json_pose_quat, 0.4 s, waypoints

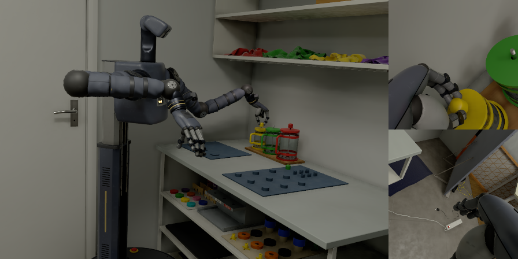R 398 -443 239, 0 0 -100, 87 -50 0, 96, tips 15 -12 123, 21 106 124, 4 106 125, -13 107 122, -28 104 102. L 510 691 171, 1 1 -100, -84 -54 -1, 16, tips 18 -32 123, 24 -63 125, 6 -63 124, -10 -43 56, -22 -41 51. Base. Camera 771 -1750 565, -26 95 -19, 96 28 5
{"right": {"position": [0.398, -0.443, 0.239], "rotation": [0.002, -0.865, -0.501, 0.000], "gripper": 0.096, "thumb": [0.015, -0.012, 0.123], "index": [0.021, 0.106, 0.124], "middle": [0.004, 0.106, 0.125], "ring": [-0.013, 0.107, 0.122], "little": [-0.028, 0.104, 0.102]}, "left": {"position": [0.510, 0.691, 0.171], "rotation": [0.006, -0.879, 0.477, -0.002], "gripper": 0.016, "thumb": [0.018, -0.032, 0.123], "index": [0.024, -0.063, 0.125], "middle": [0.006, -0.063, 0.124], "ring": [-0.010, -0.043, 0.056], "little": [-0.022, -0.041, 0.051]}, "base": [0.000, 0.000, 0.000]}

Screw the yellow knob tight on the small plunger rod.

{"right": {"position": [0.400, -0.440, 0.240], "rotation": [0.000, -0.867, -0.497, 0.002]}, "left": {"position": [0.511, 0.692, 0.154], "rotation": [-0.002, -0.669, 0.743, 0.001], "gripper": 0.001, "thumb": [0.019, -0.064, 0.108], "index": [0.021, -0.046, 0.119], "middle": [0.006, -0.047, 0.118], "little": [-0.021, -0.040, 0.051]}}
